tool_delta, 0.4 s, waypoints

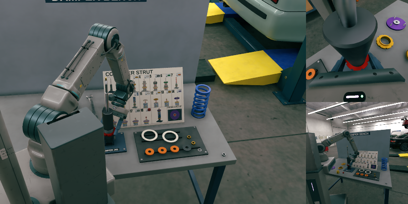R -153 956 993, -30 71 -64, -91 0 41, 69. Base. Camera 1053, 4 62 79, 100 -6 0

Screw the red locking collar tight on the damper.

R499500499452499549490 B500500500
